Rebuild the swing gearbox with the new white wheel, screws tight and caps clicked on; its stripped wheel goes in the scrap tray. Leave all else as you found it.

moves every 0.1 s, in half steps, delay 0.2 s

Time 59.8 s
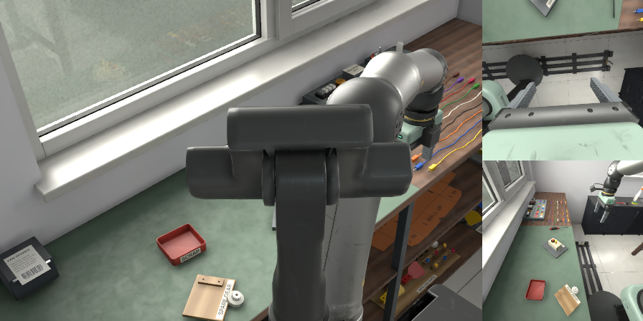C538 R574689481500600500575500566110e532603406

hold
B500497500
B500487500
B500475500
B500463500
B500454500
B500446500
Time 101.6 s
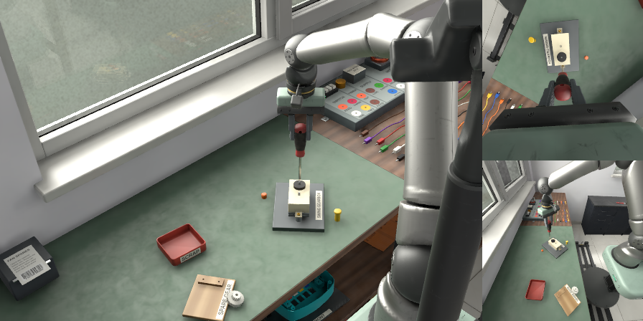C538 R524709542499600497400499498029e575617477

hold
R501498502500508500500
R501492502502520499500
R500492500501536497500
R500496500501554497500
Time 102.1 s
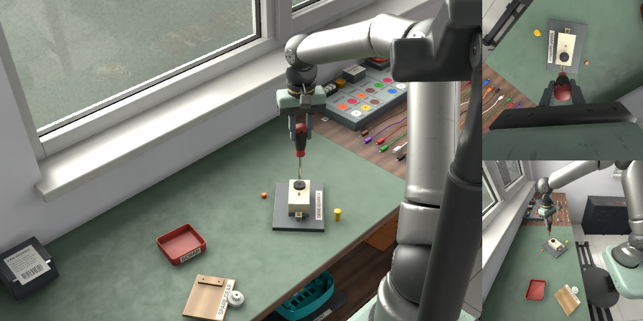C538 R524709542499600497400499495029e575617476

R498498501500578500500
R498498501500600500500
R500498500500608500500
R500500500500610500500
R500500500500610500500
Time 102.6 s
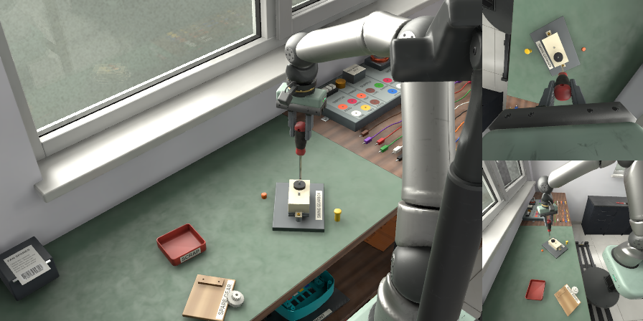C538 R524708542499600498420500560029e569614473

R500500500500610500500
R500498500500612500500e482490488
R500500500500612500500
R501502502500610500500
R500498500500610500500
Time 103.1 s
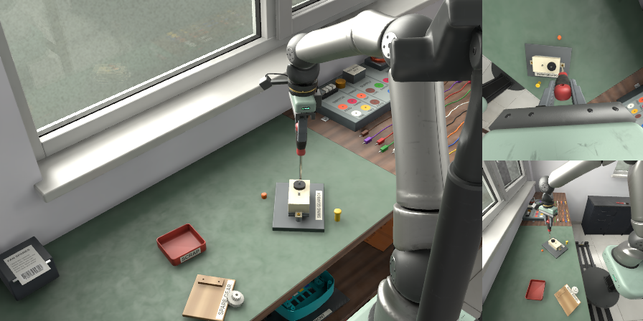C538 R524708542497600501525500597029e562611469

R502498499500610500500
R500500500500610500500
R500500500500610500500
R500498500500612500500
R500498500500612500500
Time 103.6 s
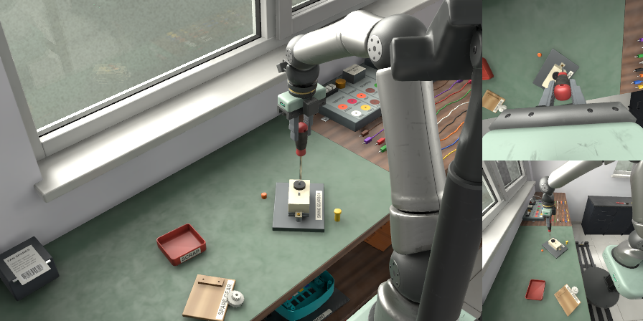C538 R524708542499600502593500536029e555610466

R500500500500610500500
R500500500500610500500
R500500500500612500500
R500500500500612500500e484504498
R502500499500606500500
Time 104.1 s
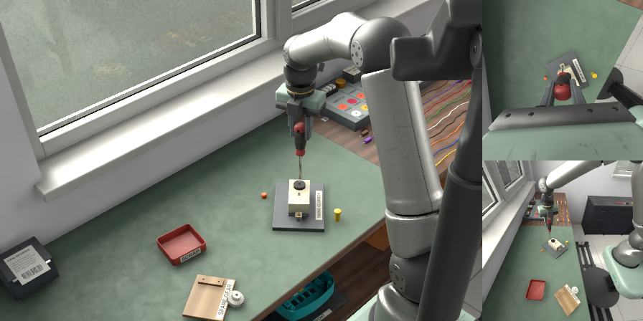C538 R524708542502600502576500435029e548610464

R502500499500588500500
R497500499500564500500
R500500500500534500500
hold
hold
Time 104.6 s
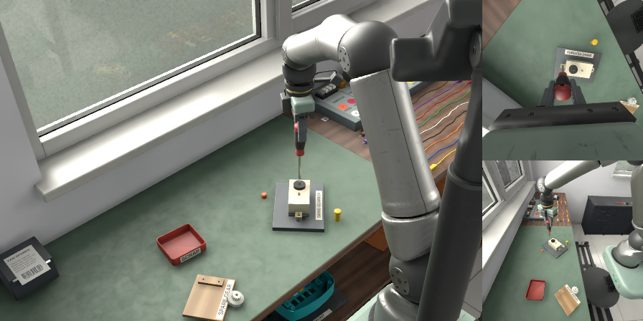C538 R524708542502600500504500400029e545611464

hold
R500500500500500500500
R498502501
R498506501
R500510500500496500500
R500506500500476500500
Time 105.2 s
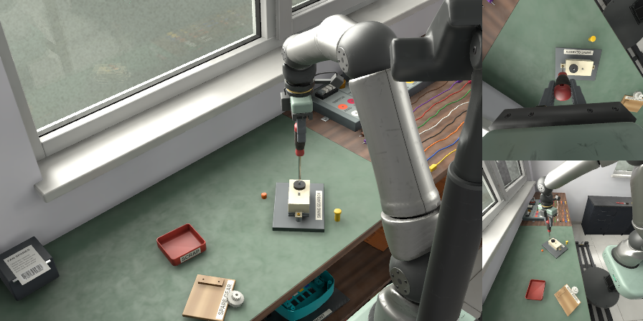C538 R524709542502600500503500400029e544611464

R500504500500450500500
R500504500500420500500
R500504500500396500500
R500504500500388500500
R500504500500386500500
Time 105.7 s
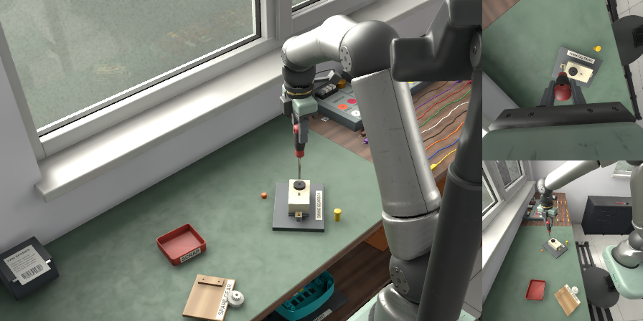C538 R524709542502600501558500418029e548611465

R500504500500386500500
R500504500500384500500
R500504500500384500500
R500504500500386500500
R500504500500386500500e530504516
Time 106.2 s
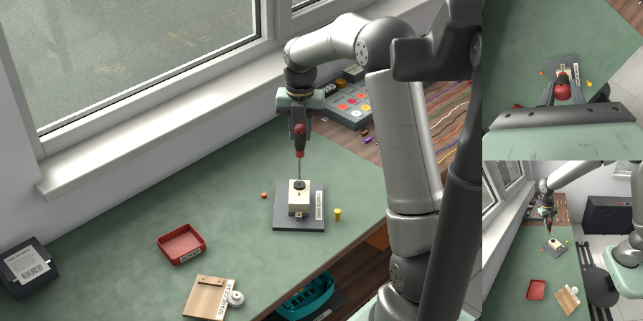C538 R524709542500600503600500503029e554610466

R500504500500386500500
R500504500500386500500
R500504500500384500500
R500504500500384500500
R500504500500386500500
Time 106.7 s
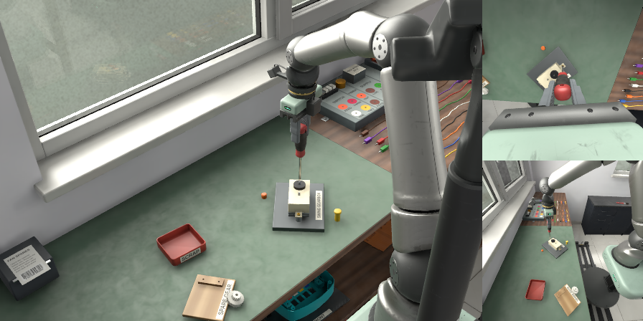C538 R523709542497600501534500594029e562611469

R500504500502386499500
R502504499500386500500e531512517
R502504499500386500500
R502504499500386500500
R502504499500384500500
